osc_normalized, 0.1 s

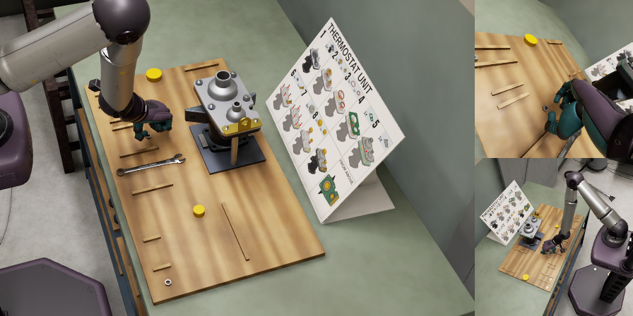R 440 123 837, -1 0 -100, 86 51 -1, 11, tips 18 29 107, 18 65 108, 6 44 74, -10 41 66, -21 39 59. Base. Camera 175 -1045 2104, 26 61 -75, 94 -35 5

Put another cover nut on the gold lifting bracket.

[0.000, 0.000, 0.000, 0.000, 0.000, 0.000, 0.77, 0.000, 0.000, 0.000, 0.000, 0.000, 0.000, 0.000, 0.000, 0.000, 0.000, 0.000, 0.000, 0.000, 0.000, 0.000, 0.000, 0.000, 0.000]
